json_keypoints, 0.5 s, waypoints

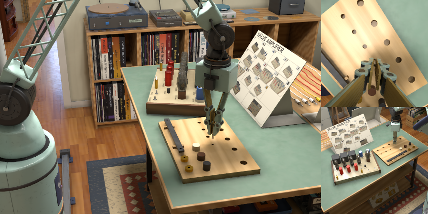R 689 -70 87, 1 0 -100, 72 -69 1, 5. Camera 233 -1270 809, 19 87 -45, 98 -22 0
{"arm": {"points": [688.0, -70.4, 206.8, 680.1, -61.8, 86.7, 698.0, -78.8, 86.8]}}

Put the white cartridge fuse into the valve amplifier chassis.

{"arm": {"points": [675.9, 8.8, 287.4, 668.9, 15.8, 167.4, 683.4, 2.1, 167.4]}}
